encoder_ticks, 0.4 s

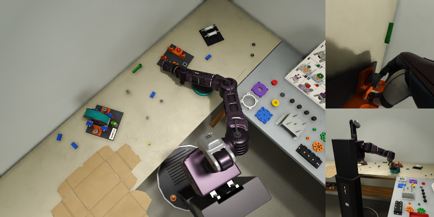R joints 63 35 -89 68 10 -22 9, 683 -182 35, 68 -40 -62, 51 86 0, 18, tips 13 18 104, 12 62 106, 5 37 62, -8 34 56, -18 33 50. Torso joints 691. Base. Camera 93 168 1305, 26 -13 -96, -48 -87 -1
2763,2446,1036,2822,2163,1798,2151,18,13,18,104,12,62,106,5,37,62,-8,34,56,-18,33,50,691,0,0,2048

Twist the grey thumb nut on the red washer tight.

2771,2450,1017,2843,2150,1792,2173,23,11,15,104,12,62,105,5,37,62,-8,34,55,-17,33,50,691,0,0,2048
